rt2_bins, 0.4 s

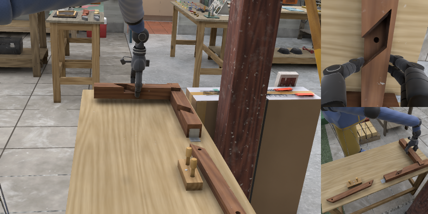R 825 254 52, -3 1 -100, 31 95 1, 51, tips 0 -37 176, 15 37 178, -15 37 178. Base. Camera 135 -1279 644, 44 82 -37, 89 -45 6

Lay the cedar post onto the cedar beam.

0 128 128 114 128 124 128 193 128 128 128 128 128 128 128 128 128 128 128 128
